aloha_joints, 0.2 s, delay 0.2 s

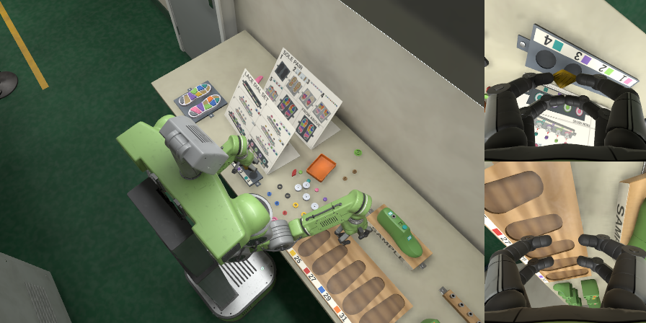R joints 26 -27 89 56 56 -158 58, 400 -407 129, -7 -18 -98, 93 -37 0, 35, tips 18 -25 131, 18 26 131, -18 25 130, -18 -26 131. L joints -16 -39 44 120 106 156 55, 335 154 66, 19 6 -98, -32 95 0, 29, tips 18 22 131, 18 -24 131, -18 -6 130, -18 6 130. Torso joints 726. Base. Camera -125 -524 1593, 26 40 -88, 75 -66 -8
[-0.285, -0.672, 0.763, 2.096, 1.847, 2.718, 0.956, 0.23, 0.018, 0.022, 0.131, 0.018, -0.024, 0.131, -0.018, -0.006, 0.130, -0.018, 0.006, 0.130, 0.453, -0.473, 1.556, 0.972, 0.973, -2.749, 1.014, 0.28, 0.018, -0.025, 0.131, 0.018, 0.026, 0.131, -0.018, 0.025, 0.130, -0.018, -0.026, 0.131, 0.726, 0.000, 0.000, 0.000]

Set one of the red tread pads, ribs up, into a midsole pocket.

[-0.284, -0.672, 0.763, 2.096, 1.848, 2.718, 0.956, 0.11, 0.018, 0.018, 0.129, 0.018, -0.018, 0.129, -0.018, -0.003, 0.129, -0.018, 0.004, 0.128, 0.242, -0.555, 1.471, 1.158, 0.935, -2.701, 0.797, 0.27, 0.018, -0.025, 0.131, 0.018, 0.026, 0.131, -0.018, 0.025, 0.130, -0.018, -0.026, 0.130, 0.726, 0.000, 0.000, 0.000]
